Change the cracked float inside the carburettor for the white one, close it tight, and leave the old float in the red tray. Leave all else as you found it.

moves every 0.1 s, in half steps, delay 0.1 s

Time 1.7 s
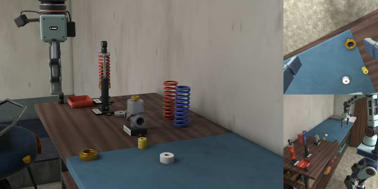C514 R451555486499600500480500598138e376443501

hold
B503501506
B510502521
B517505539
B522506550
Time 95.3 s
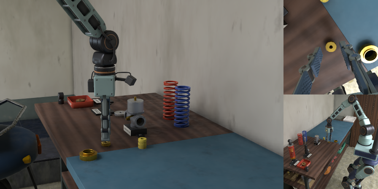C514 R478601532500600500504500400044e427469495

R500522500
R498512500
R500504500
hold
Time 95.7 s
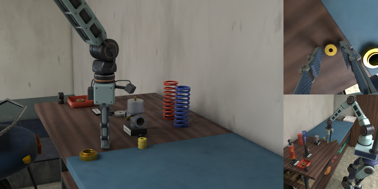C514 R478606532500600500504500400044e430472496

R500498500500500500460
R500500500500500500460
R500500500500500500460
R500500500500500500465
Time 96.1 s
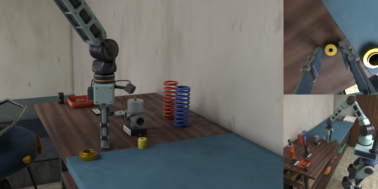C514 R478606532500600500504500400035e429472496

hold
hold
hold
hold
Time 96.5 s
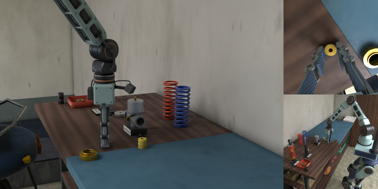C514 R478606532500600500504500400027e429472496

R502474500500498500500
R504444504500494500500
R511420518500488500500
R519410531500484500500
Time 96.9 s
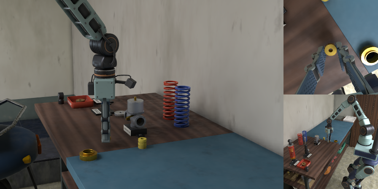C514 R478600532500600500506500400026e427469495

R532410549500482500500
R540420561500480500500
R548432573500480500500
R552444576500482500500
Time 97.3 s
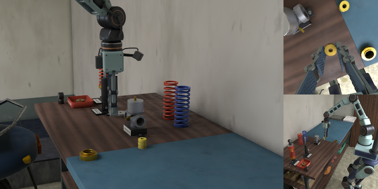C514 R485581542500600500519500402026e424465498

R554452580500482500500
R552462578500482500500
R542488565500484498500
R531512545500488498500
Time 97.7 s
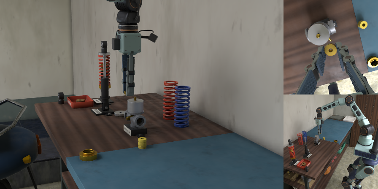C514 R495571557500600500531500405026e431472507

R517516522
hold
hold
hold
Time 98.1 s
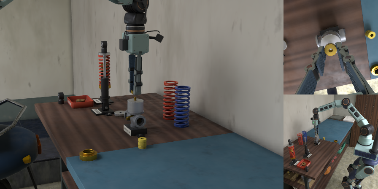C514 R501572565500600500538500407026e435477512

R500510500
R500518500
R500522500
R500518500500504500500
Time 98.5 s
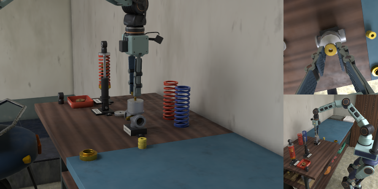C514 R501574565500600500538500407026e436477512

R500510500502530500500
R500502500502562500500
R500502500500588500500
R500502500500600500500
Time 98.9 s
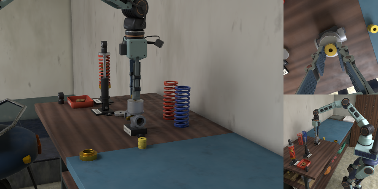C514 R500576565500600500522500402026e435477513

R500502500500606502500
R500502498500608502500
R500502498500612500500
R500502498500608500500
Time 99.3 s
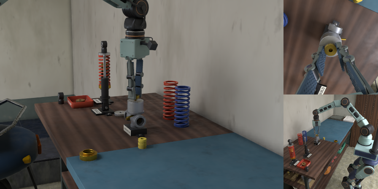C514 R501576565500600500448500414026e433474519

R500502498500610500500
R500502498500610500500
R500502498500608500500
R500502498500610500500
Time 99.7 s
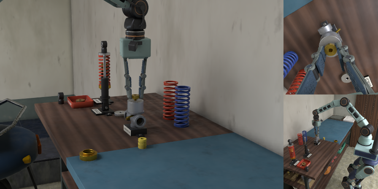C514 R501576565500600500402500481026e430472524

R500502498500608502500
R498502498500610502500
R498502498500608502500
R498502498500608502500
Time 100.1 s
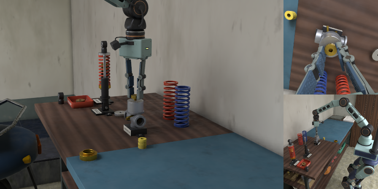C514 R501576565500600500426500567026e428471530

R498502498500610502500
R498500498500610502500
R498500498500608502500
R498500498500610502500
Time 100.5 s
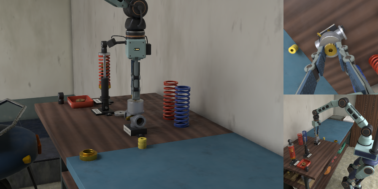C514 R501576565500600500499500600026e426471536

R498500498502608500500
R498500498502610500500
R498500498500610500500
R498500500500608502500
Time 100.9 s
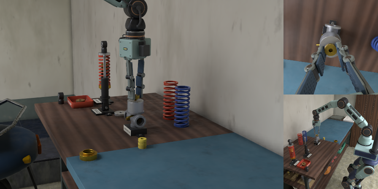C514 R501576565500600500566500575026e423471541

R498500500500610502500
R498500500500608500500
R500500500500610500500
R500500500500608502500
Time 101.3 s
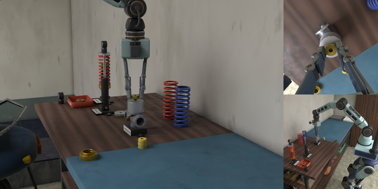C514 R501576565500600500600500491026e421472547

R500500500500608502500
R500500498500604502500
R500500498500580502500
R500500498500550500500
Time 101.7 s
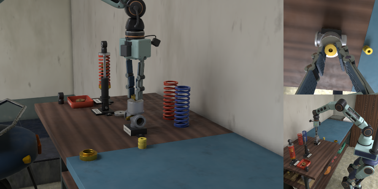C514 R501576565500600500562500422026e419474553

R500500498500522500500
hold
hold
R500500498500500500511
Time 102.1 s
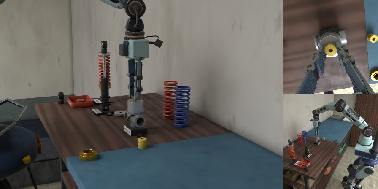C514 R500576565500600500543500410026e419475555

hold
hold
hold
R500500502500494500500
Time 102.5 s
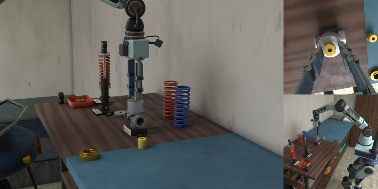C514 R501576564500600500542500409038e419475555

R500500502500468500500
R502498500500438500500
R500498500500414500500
R500498500500398500500
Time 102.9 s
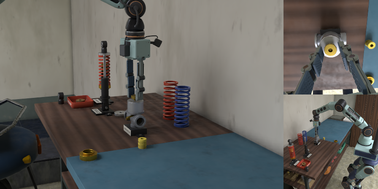C514 R501576564500600500563500422038e419474553

R500498502500390500500
R500498500500392500500
R500498500500390498500
R500498500500390498500
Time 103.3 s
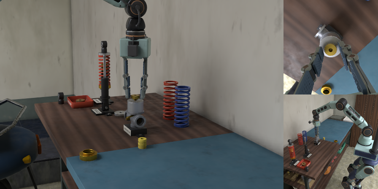C514 R501576565500600500598500481038e421472547

R500500500500388500500
R500500500500390500500
R500500500500390500500
R498500500498390500500
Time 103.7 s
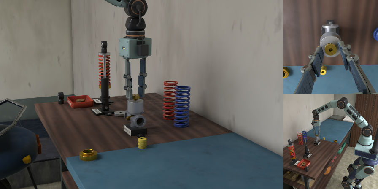C514 R501576565500600500573500568038e423471541

R500500500500392500500
R500500502500390500500
R500500500500392498500
R500500500500390498500
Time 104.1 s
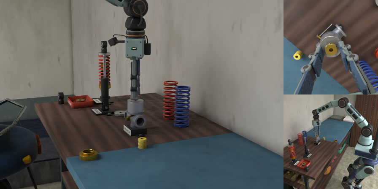C514 R501576565500600500509500600038e425471536

R500500498500390500500
R500500500498388500500
R500500502498390500500
R500500502500392500500
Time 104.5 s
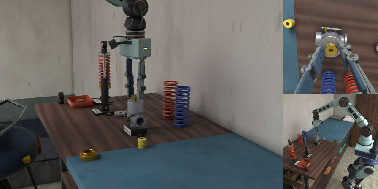C514 R501576565500600500424500565038e428471530

R500502498500390500500e515506466
R500502498500390500500
R500500500500392500500
R500500502500392498500
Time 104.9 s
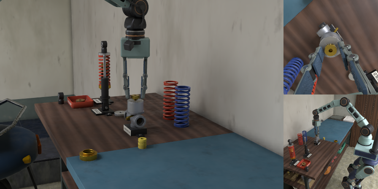C514 R501576565500600500401500487038e431472524

R500500500500388498500
R500502500500388500500
R500502500500390500500
R500500500500390500500
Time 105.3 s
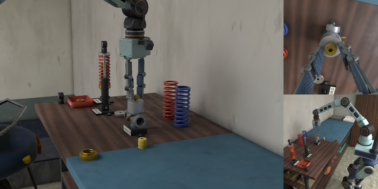C514 R501576565500600500434500425038e433474518

R498500500500390500500
R500500500500396500500
R500500500500420498500
R500500500500450498500
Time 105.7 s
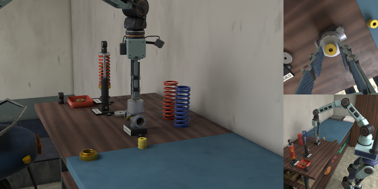C514 R501576565500600500520500402038e436477513

R500500500500476500500
hold
hold
R498500500500502500462
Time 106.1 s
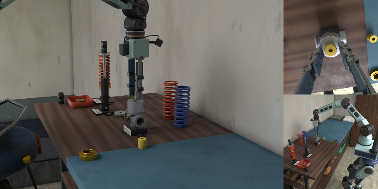C514 R501576565500600500543500410038e436478512

hold
hold
hold
hold
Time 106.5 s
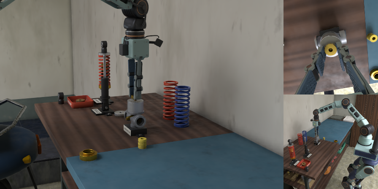C514 R501576565500600500542500409027e436478512

hold
hold
hold
R500500500500532500500
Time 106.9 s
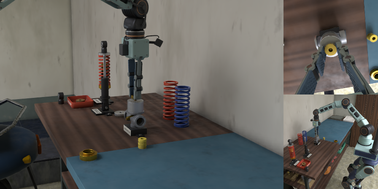C514 R501576565500600500542500409026e436478512

R500500500500566500500
R500500500500588500500
R502500500500602500500
R502500500500610502500
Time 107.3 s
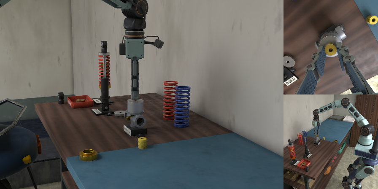C514 R500576565500600500492500400026e435476515

R502500500500610502500
R500500500500610500500
R500500498500610498500
R500500498500612500500
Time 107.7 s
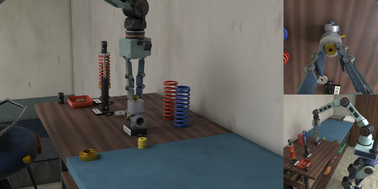C514 R501576565500600500420500440026e432473520

R500498498500608500500
R500498498500610500500
R500498498500612500500
R500498498500608502500
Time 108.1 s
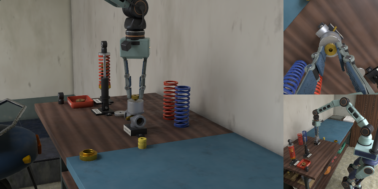C514 R501576565500600500400500509026e429471526

R500498498500610502500
R500498498500610502500
R498498498500610502500
R498498498500612502500
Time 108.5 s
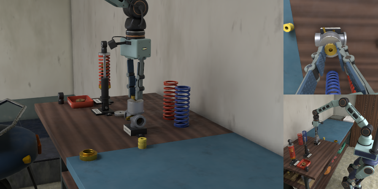C514 R501576565500600500447500585026e427471532

R498498498500612502500
R498498498500610502500e493500518
R498498498500612500500
R498498500500610500500
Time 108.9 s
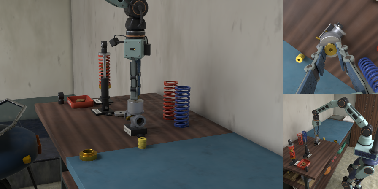C514 R501576565500600500528500596026e425471537

R498498500502612500500
R498498500502610500500
R500498500500612500500
R500498500500610500500
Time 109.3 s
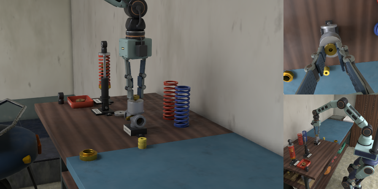C514 R501576565500600500590500543026e423471542

R500498500500612500500
R500498500500608500500
R500498500502608500500
R500498500502610502500
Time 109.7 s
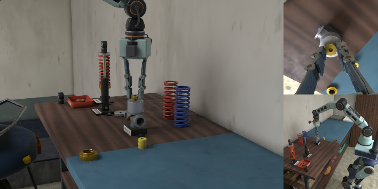C514 R501576565500600500596500471026e421472549

R500498500500606502500
R502498500500578500500
R502498500500548500511
R502498500500524500500
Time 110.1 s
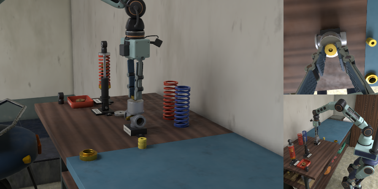C514 R501576565500600500548500412026e419474553

hold
hold
R498502500
hold
